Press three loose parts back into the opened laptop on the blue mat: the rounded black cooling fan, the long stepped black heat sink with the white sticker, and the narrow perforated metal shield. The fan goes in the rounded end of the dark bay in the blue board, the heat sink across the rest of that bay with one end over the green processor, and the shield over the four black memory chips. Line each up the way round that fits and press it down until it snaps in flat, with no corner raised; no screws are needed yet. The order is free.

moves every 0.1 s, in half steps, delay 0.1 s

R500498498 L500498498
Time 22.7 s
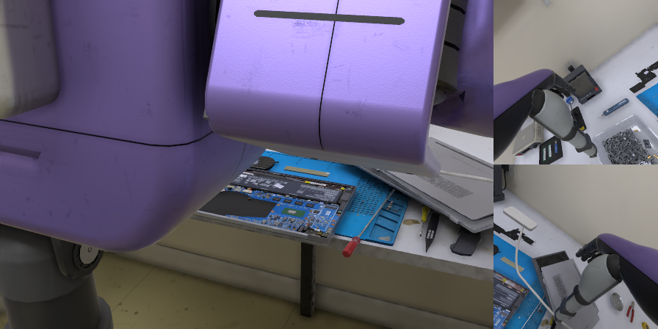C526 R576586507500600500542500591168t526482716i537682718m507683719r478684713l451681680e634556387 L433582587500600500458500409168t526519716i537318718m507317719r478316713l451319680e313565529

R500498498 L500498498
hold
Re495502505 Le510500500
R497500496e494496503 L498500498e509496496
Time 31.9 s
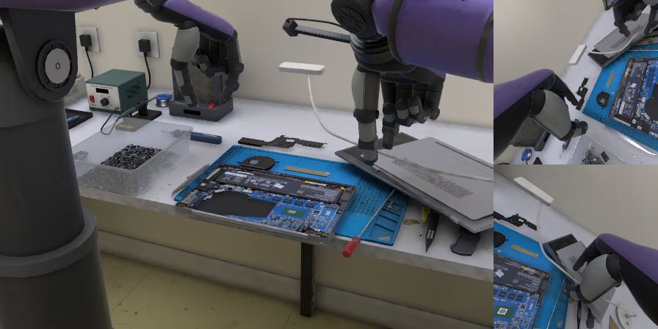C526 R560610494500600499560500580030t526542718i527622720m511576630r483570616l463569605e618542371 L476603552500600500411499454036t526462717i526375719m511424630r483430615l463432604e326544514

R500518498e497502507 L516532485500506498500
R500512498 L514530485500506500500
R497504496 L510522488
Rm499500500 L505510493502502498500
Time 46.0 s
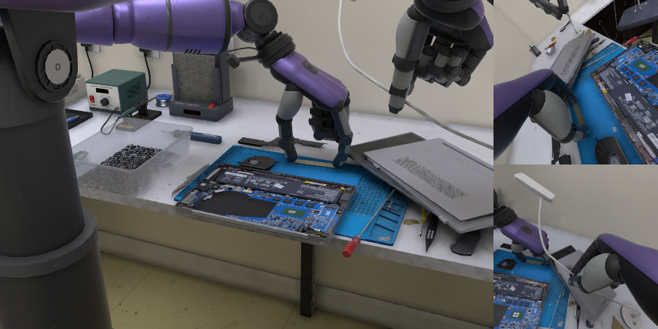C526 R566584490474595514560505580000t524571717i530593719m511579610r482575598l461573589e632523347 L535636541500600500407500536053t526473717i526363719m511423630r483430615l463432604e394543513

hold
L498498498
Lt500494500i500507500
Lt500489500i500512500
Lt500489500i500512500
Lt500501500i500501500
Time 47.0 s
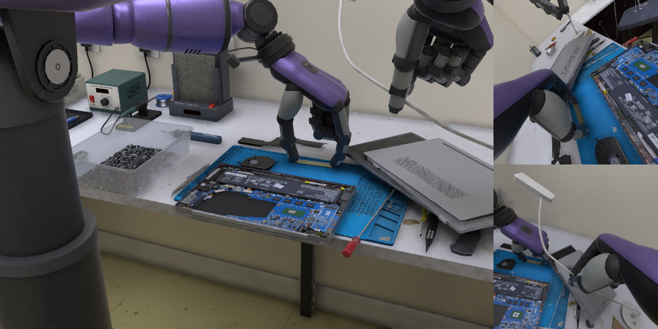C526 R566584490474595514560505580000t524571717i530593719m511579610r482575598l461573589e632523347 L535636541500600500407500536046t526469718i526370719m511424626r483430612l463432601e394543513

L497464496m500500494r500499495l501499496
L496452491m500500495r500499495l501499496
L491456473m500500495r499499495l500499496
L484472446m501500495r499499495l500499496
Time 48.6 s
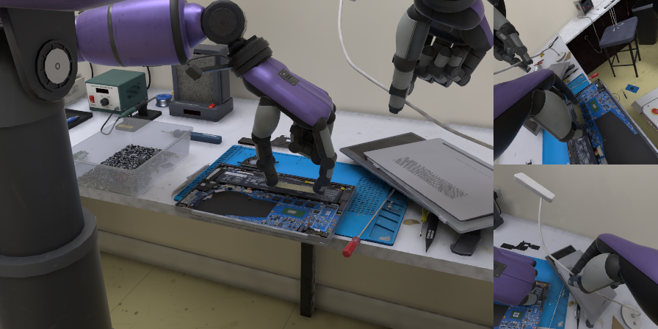C526 R566584490474595514560505580000t524571717i530593719m511579610r482575598l461573589e632523347 L519629494501600501408500540047t527469718i527370720m511421610r482426598l461426589e370556508

L495512483
hold
hold
hold
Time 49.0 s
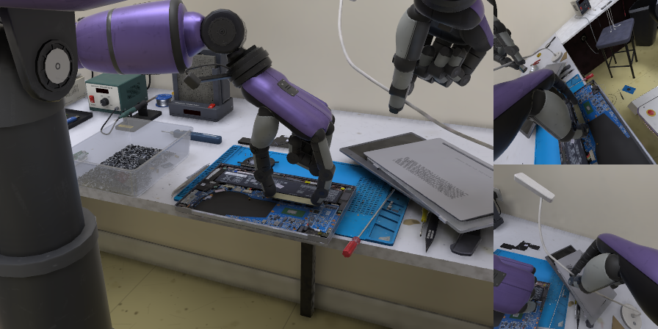C526 R566584490474595514560505580000t524571717i530593719m511579610r482575598l461573589e632523347 L518631491500600500409500541047t527469718i527370720m511421610r482426598l461426589e370557508

L498500498500502500500
hold
L498502498
hold
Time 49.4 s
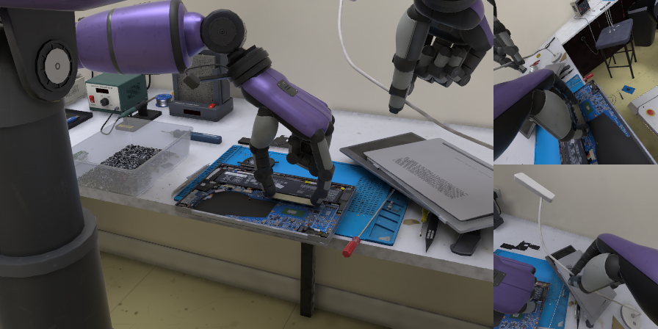C526 R566584490474595514560505580000t524571717i530593719m511579610r482575598l461573589e632523347 L518631491500600500409500542047t527469718i527370720m511421610r482426598l461426589e370557508

L498504498
L500504498
L500506498
L498504498
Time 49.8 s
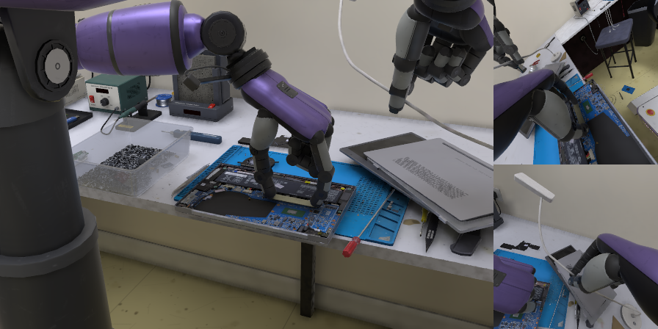C526 R566584490474595514560505580000t524571717i530593719m511579610r482575598l461573589e632523347 L518632491500600500409500542047t527468718i527370720m511421610r482426598l461426589e370557507

L498502498
hold
hold
L498500498r500499499
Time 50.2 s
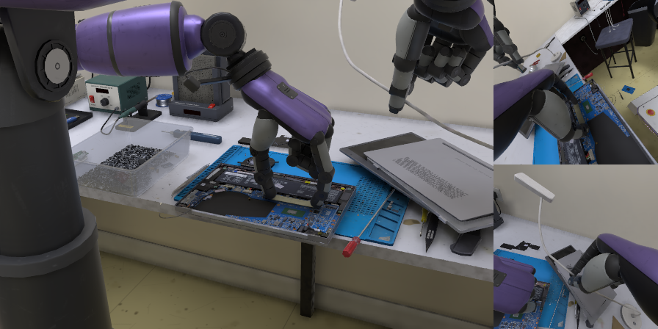C526 R566584490474595514560505580000t524571717i530593719m511579610r482575598l461573589e632523347 L518633491500600500409500542047t527468718i527370720m511421610r482426598l461426589e370557507

Lt500493499i501506499m500501504r500501503l501501502
Lt500498500i500500499m500501510r500502507l502504509
Lt500502500i500496500m500504515r500501511l501503509
Lt499503500i499496500m499501515r500502508l500502506
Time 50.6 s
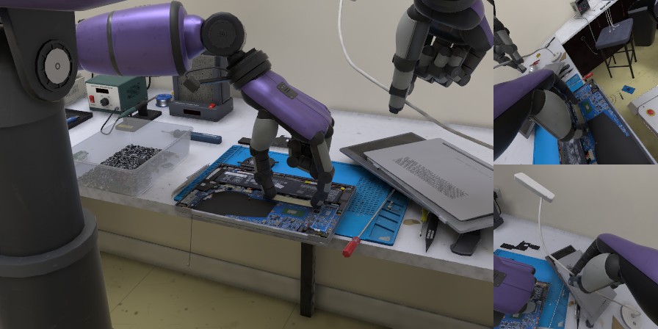C526 R566584490474595514560505580000t524571717i530593719m511579610r482575598l461573589e632523347 L518633491500600500409500542046t527468718i527369719m511423617r482427604l462429595e369557507

L500500498i499496500r500501503l500501503
Lt499503500i499496500m500499505r500500504l501500503
Lt499503500i500497500r500500504l501500503
Lt499503500l501500503
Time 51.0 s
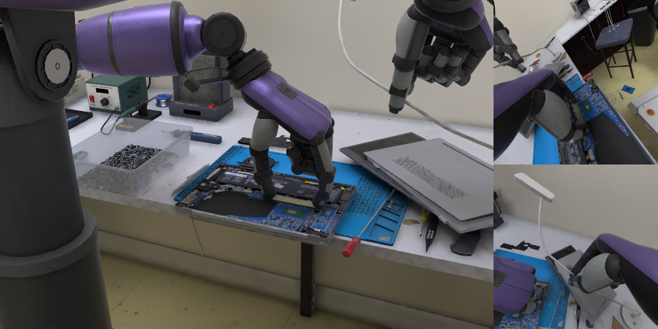C526 R566584490474595514560505580000t524571717i530593719m511579610r482575598l461573589e632523347 L518633491500600500409500542049t526470718i526365719m511424629r483428611l462430600e370557507

L498494498r500501503l501500503
L498490498t500496500i500504500r500501503l501501503
L500488502t500490500i500512500r500501502
L503490504t500489500
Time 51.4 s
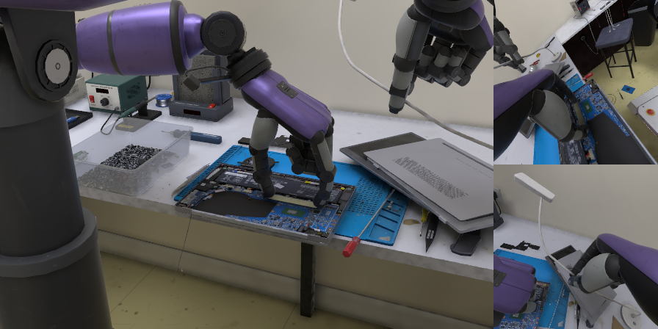C526 R566584490474595514560505580000t524571717i530593719m511579610r482575598l461573589e632523347 L518632492500600500409500542048t526469718i526366719m511424630r483429615l463431604e369557508

Lt500498500i500502500
Lt501494499i501505499m500500497r500500497l500500497
Lt500501500i500501500m499500500r500501500l501500500
Lt500497500i500505500m500500498r500500499l501500499
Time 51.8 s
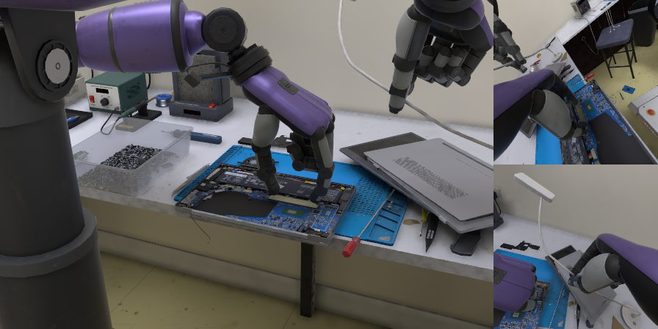C526 R566584490474595514560505580000t524571717i530593719m511579610r482575598l461573589e632523347 L519631492500600500409500542034t527460717i527375719m511424628r483429614l462431603e370556508

Lt499498501i499500501m500500502r500500502l501500502
Lt500498500i499500500l500500501
L500498498t500493499i500505499m499500500r500500499l500500499
Lt500499500i500503500m500500501r499500500l501500500
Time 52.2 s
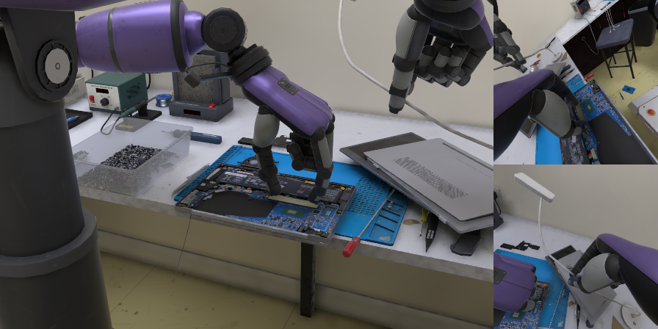C526 R566584490474595514560505580000t524571717i530593719m511579610r482575598l461573589e632523347 L519631492500600500409500542032t526458718i526375719m511424629r483430616l463432604e370556508

L500502498l501500500e513494506
L498506498r500500501l500500501
L498508498
L500508498t500501500
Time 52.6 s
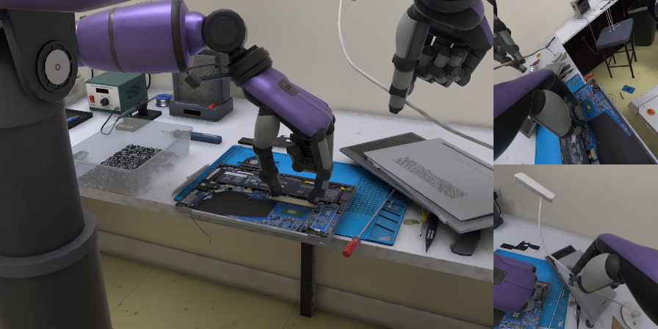C526 R566584490474595514560505580000t524571717i530593719m511579610r482575598l461573589e632523347 L519632492500600500409500542030t526457718i527378720m511424630r482430615l463432604e370556509

L498510498
L498514498i499501500
L498518498
L496520499
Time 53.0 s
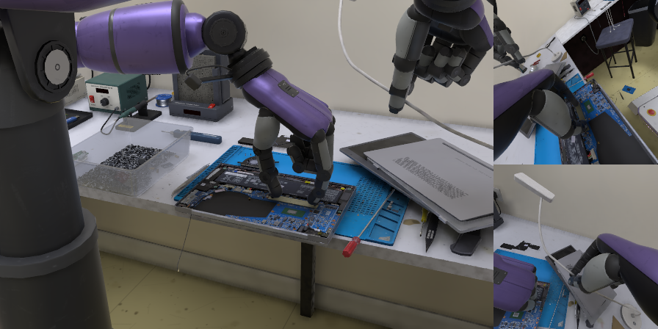C526 R566584490474595514560505580000t523571717i530593719m511579610r482575598l461573589e632523347 L519632492500600500409501542030t526458718i527379719m511424630r483430616l462432604e370556508

hold
Lt500499500
hold
Li499499500
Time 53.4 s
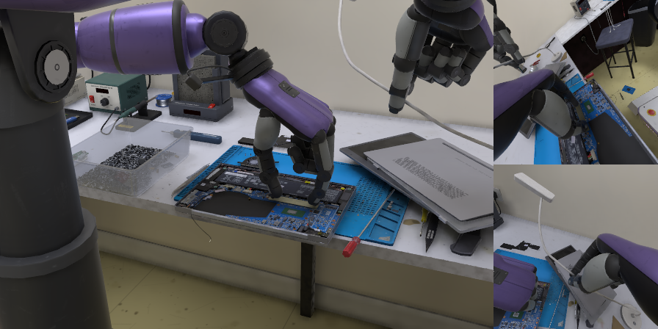C526 R566584490474595514560505580000t523571717i530593719m511579610r482575598l461573589e632523347 L519632492500600500409500542030t526458718i526379719m511424630r483430616l462432604e370556508

hold
hold
Lt500499500
hold
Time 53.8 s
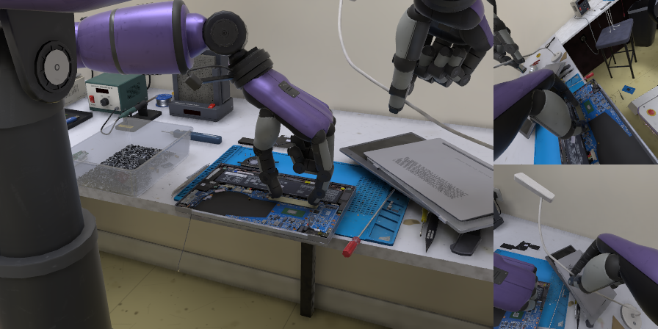C526 R566584490474595514560505580000t523571717i530593719m511579610r482575598l461573589e632523347 L519632492500600500409500542030t526458718i526379719m511424630r483430616l462432604e371556508

hold
Lt500498500
hold
hold
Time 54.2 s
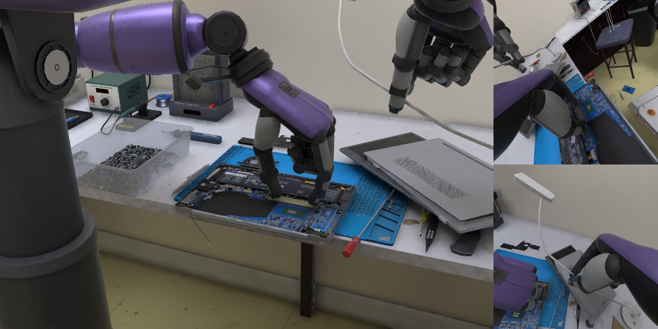C526 R566584490474595514560505580000t523571717i530593719m511579610r482575598l461573589e632523347 L519632492500600500409500542030t526458718i526379719m511424630r483430616l462432604e371556508

hold
hold
hold
hold
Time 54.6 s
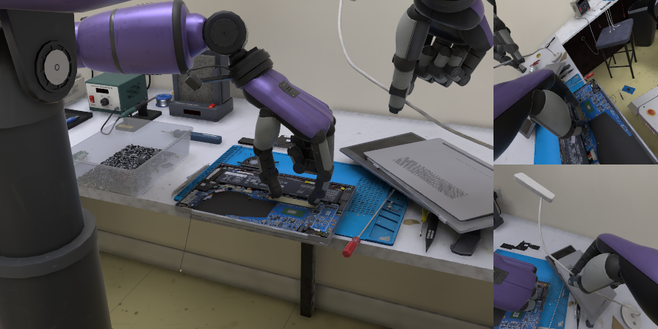C526 R566584490474595514560505580000t523571717i530593719m511579610r482575598l461573589e632523347 L519632492500600500409500542030t526458718i526379719m511424630r483430616l462432604e371556508

L496502499i499499501
L496484501t500502501i499495501
L496462509t500504500
L491446520i500498500
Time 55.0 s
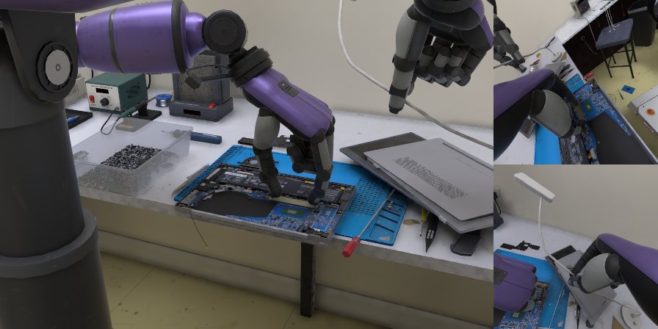C526 R566584490474595514560505580000t523571717i530592719m511579610r482575598l461573589e632523347 L519630493500600500409500542032t526458718i526376720m511424630r483430616l462432604e370555510

L481458550
L472482580i500501499
L465498600
L466500604
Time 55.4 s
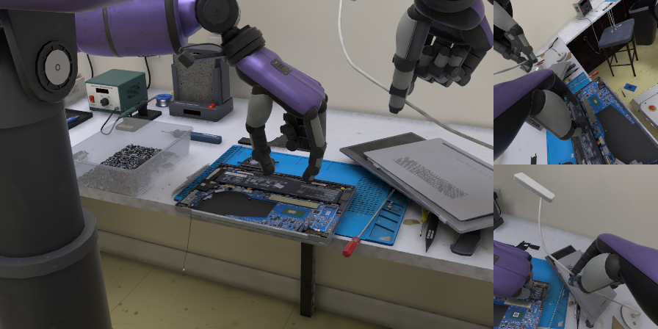C526 R566584490474595514560505580000t523571717i530592719m511579610r482575598l461573589e632523347 L514624506501600501409500542035t526461718i526375720m511424630r483430616l462432604e365550514

L464500602498500502500
L465500596
L470506589
L472512580
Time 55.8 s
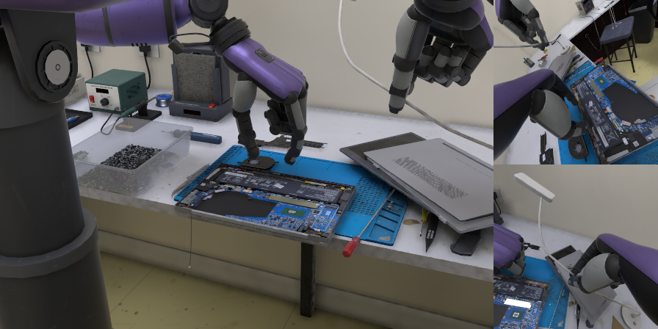C526 R566584490474595514560505580000t523571717i530592719m511579610r482575598l461573589e632523347 L507624527501600499410501543035t526461718i526375719m511424630r483430616l462432604e362546518

L477518563
L482518548
L488514533
L492508522
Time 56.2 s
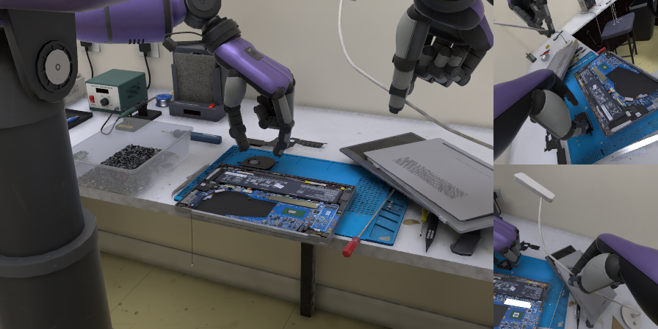C526 R566584490474595514560505580000t523571717i530592719m511579610r482575598l461573589e632523347 L503628541500600498410501543035t526461718i526375719m511424630r483430616l462432604e362545519

L496502509504500499500
hold
hold
hold
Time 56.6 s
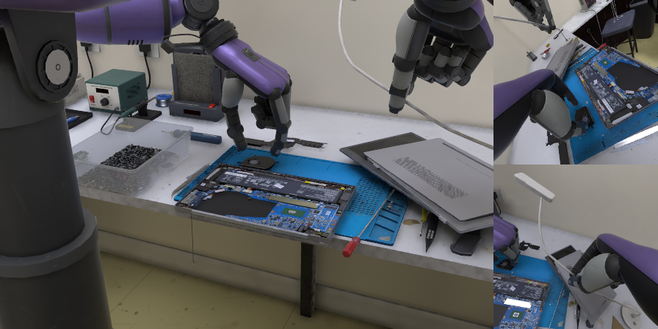C526 R566584490474595514560505580000t523571717i530593719m511579610r482575598l461573589e632523347 L502629543501600499409501543035t526461718i526375719m511424630r483430616l462432604e362545519

hold
hold
hold
hold
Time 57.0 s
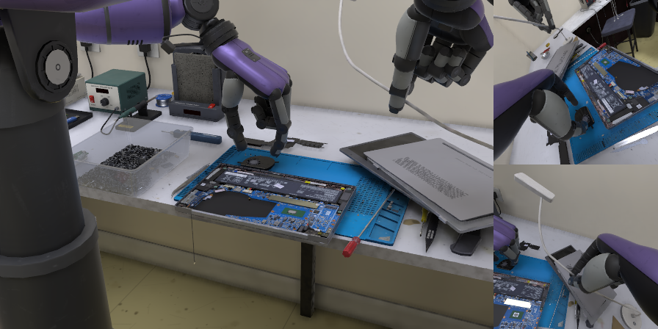C526 R566584490474595514560505580000t523571717i530592719m511579610r482575598l461573589e632523347 L502629543500600500409501542035t526461718i526375719m511424630r483430616l462432604e362545519

hold
hold
hold
L500508498
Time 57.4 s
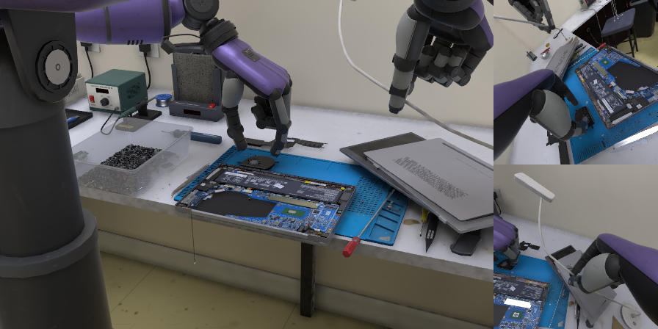C526 R566584490474595514560505580000t523571717i530592719m511579610r482575598l461573589e632523347 L502629543500600500409501542035t526461718i526375719m511424630r483430616l462432604e362545519

L500518500
L500524498e530502497
L498524498
L498518498
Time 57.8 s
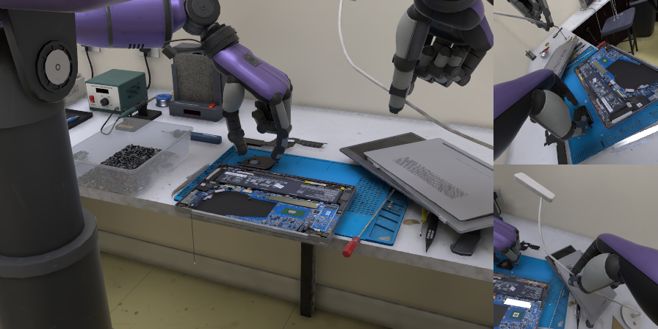C526 R566584490474595514560505580000t523571717i530592719m511579610r482575598l461573589e632523347 L502633543500600499410500543035t526461718i526375719m511424630r483430616l462432604e363545518

L498514498
L500506498
hold
hold
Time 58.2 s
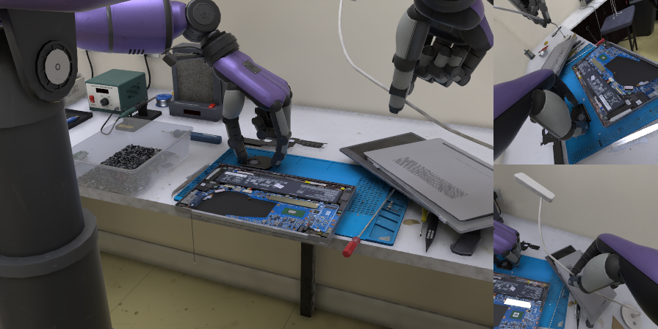C526 R566584490474595514560505580000t523571717i530593719m511579610r482575598l461573589e632523347 L502635543500600500409500542035t526461717i526375719m511424630r483430616l462432604e363546518

hold
hold
hold
Lt500491500i500508500
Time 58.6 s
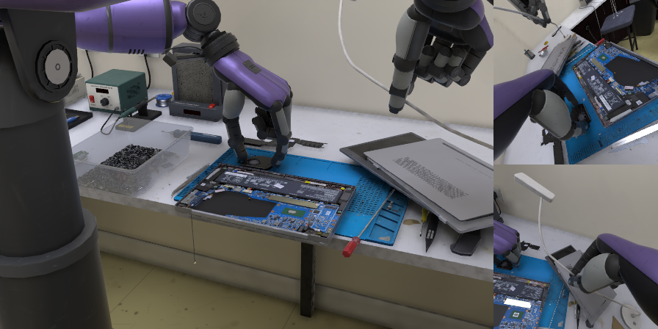C526 R566584490474595514560505580000t523571717i530592719m511579610r482575598l461573589e632523347 L502635543500600500409500542035t526461717i526375719m511424630r483430616l462432604e363546518

Lt500487500i500512500
Lt500487500i500507500
Lt500486500i500497500
L498506498t501496499i501506499m500500499r500500499l501500499
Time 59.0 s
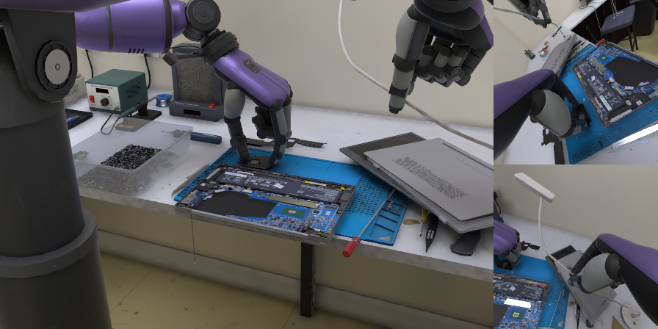C526 R566584490474595514560505580000t523571717i530593719m511579610r482575598l461573589e632523347 L502635543500600500409500542023t526452718i526383720m511424630r483430616l462432604e363546518

Lt501491497i501512498m500500495r500500495l501499496
L499506496500500500500t501488496i502517497m500501494l501499495
Lm500501494r500500495l501499496
L496498499m500500494r500500495l501499496
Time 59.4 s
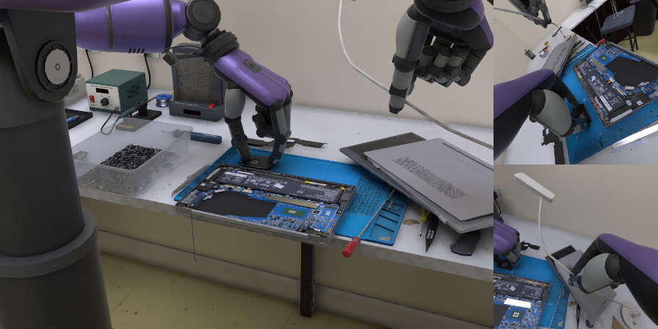C526 R566584490474595514560505580000t523571717i530592719m511579610r482575598l461573589e632523347 L503635543500600500409500542022t526453718i527385720m512425625r483430611l463431600e363546518

L496484499m500500494r500499495l501499496
L497468494m500500495r500499495l501499496
L496454491m500500495r500499495l500499496
L491458471m500500495r499499495l500499496
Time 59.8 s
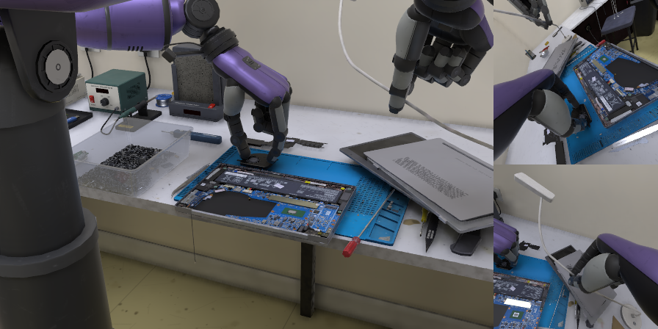C526 R566584490474595514560505580000t523571717i530592719m511579610r482575598l461573589e632523347 L502631543501600500409500542021t526452718i527384720m512425618r483429605l463429595e361545519

L480474447m500500495r499499495l500499496
L472490426m500499496r499498496l500499496
L468498416498500500500e472514489
L468500414m500498498r500497498l500499498
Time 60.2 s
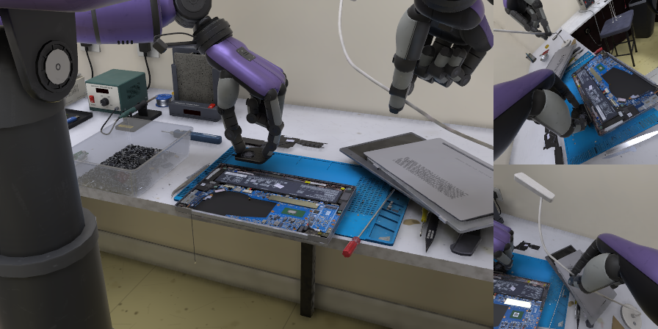C526 R566584490474595514560505580000t523571717i530592719m511579610r482575598l461573589e632523347 L498626531501600501409500542022t526452718i527384720m512424612r483428599l462428590e351546517

L468502414m500497498
L466502417496500503500
L468502416
L472502424
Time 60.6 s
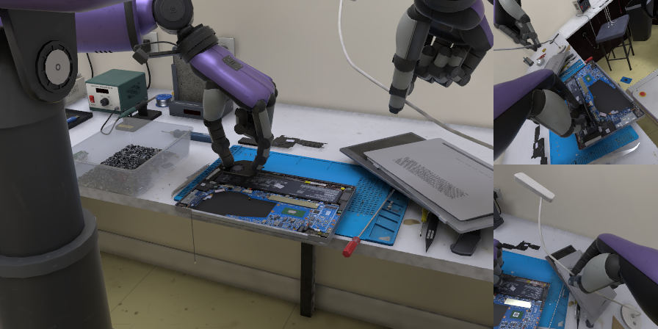C526 R566584490473595514560505580000t523571717i530592719m511579610r482575598l461573589e632523347 L491626513501600501408500540023t526452718i527384720m512421610r483426598l461427589e341550513

L476504433
L480510449
L484518458
L488520470
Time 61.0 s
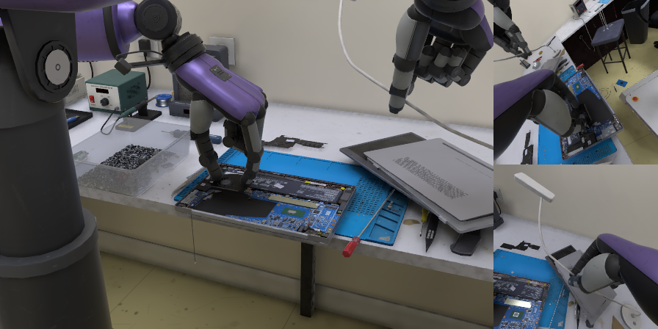C526 R566584490474595514560505580000t523571717i530592719m511579610r482575598l461573589e632523347 L486627500501600501409500540023t526452718i527384720m512421609r483426598l461427589e337553510

L492516479
L496510487
hold
hold
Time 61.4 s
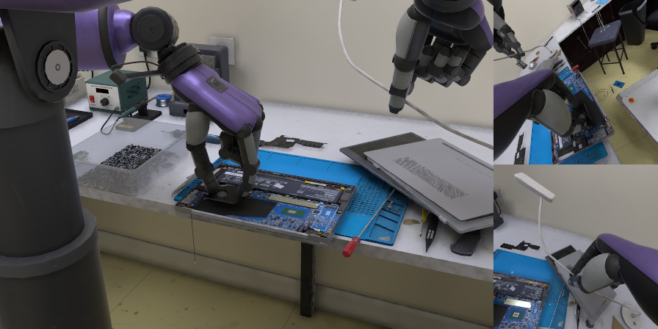C526 R566584490474595514560505580000t523571717i530592719m511579610r482575598l461573589e632523347 L485631497500600500409500541023t526452718i527384720m512421609r483426598l461427589e336554509

hold
L500500498500502500500
hold
L500502498500502500500
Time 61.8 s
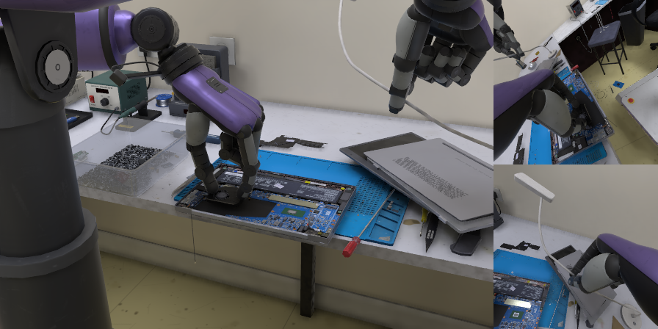C526 R566584490474595514560505580000t523571717i530592719m511579610r482575598l461573589e632523347 L485631497500600500409500542023t526452718i527384720m512421609r483426598l461427589e337554509

L498504498
L498506498
L500508498
L500506498
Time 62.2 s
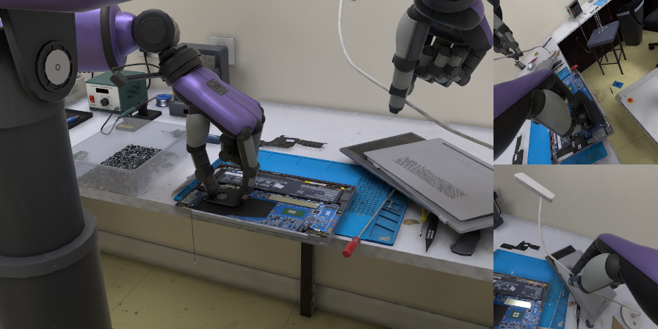C526 R566584490474595514560505580000t523571717i530592719m511579610r482575598l461573589e632523347 L485632497500600500409500542023t526452718i527384720m512421609r483426598l461427589e337554509

L500504498
L498504498
L498506498
hold
